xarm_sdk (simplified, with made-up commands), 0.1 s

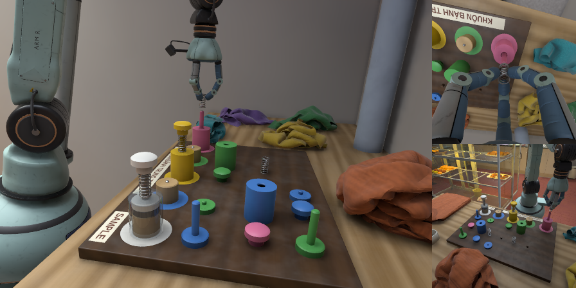R 350 121 178, 0 0 -100, 50 87 0, 14, tips 0 -15 146, 14 7 146, -12 7 146. Base. Camera 368 -687 297, 3 95 -31, 100 -2 4
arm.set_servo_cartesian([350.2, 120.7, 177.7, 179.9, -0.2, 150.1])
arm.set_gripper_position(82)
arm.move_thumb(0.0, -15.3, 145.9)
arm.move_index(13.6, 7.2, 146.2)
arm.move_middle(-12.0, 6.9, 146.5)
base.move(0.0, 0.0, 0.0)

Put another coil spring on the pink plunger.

arm.set_servo_cartesian([350.0, 121.2, 173.2, 179.9, -0.3, 150.1])
arm.set_gripper_position(0)
arm.move_thumb(0.0, -8.0, 142.9)
arm.move_index(3.5, 0.7, 141.1)
arm.move_middle(-1.8, 1.5, 140.5)
base.move(-0.1, 0.0, 0.0)
